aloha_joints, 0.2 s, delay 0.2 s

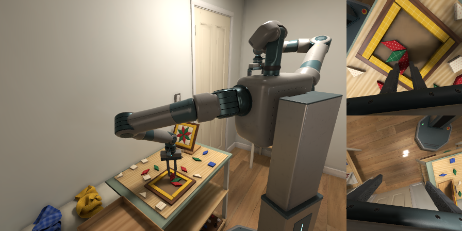R joints -26 122 39 110 120 -88 37, 489 -409 532, 0 0 -100, 0 100 0, 128. L joints 71 67 -116 123 56 -60 47, 390 373 53, 0 0 -100, 35 94 0, 30. Torso joints 840. Base. Camera -470 687 763, 88 -36 -32, -39 -92 -6
[1.240, 1.162, -2.019, 2.140, 0.986, -1.048, 0.820, 0.23, -0.447, 2.135, 0.677, 1.920, 2.095, -1.537, 0.650, 1.00, 0.840, 0.000, 0.000, 0.000]

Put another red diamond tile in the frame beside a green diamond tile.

[1.234, 1.159, -2.020, 2.131, 0.984, -1.042, 0.816, 0.00, -0.447, 2.136, 0.677, 1.920, 2.095, -1.537, 0.650, 1.00, 0.840, 0.000, 0.000, 0.000]
